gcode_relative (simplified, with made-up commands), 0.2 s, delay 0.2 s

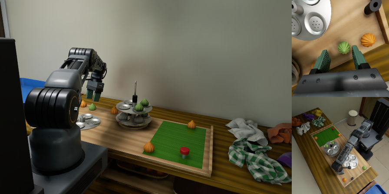R 599 241 90, -25 9 -96, 37 93 -1, 58. Base. Camera -344 -404 466, 91 30 -30, 33 -94 7

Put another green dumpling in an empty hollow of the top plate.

G91 G1 X-0.2 Y0.1 Z-1.3
